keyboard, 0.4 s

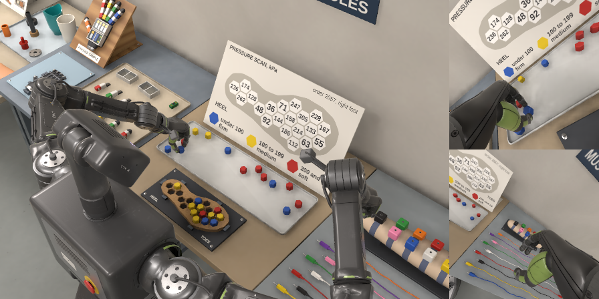R 229 1014 769, -15 98 -11, 70 18 69, 38, tips 15 21 124, 24 73 125, 6 73 125, -10 40 66, -21 39 59. L -202 1331 1325, -1 100 -1, -70 -1 -72, 7, tips 15 -31 125, 15 -63 125, 7 -44 69, -10 -41 61, -21 -40 55. Base. Camera 1373, -3 71 70, 100 4 0

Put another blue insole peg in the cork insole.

R> x1 L> f12 x7
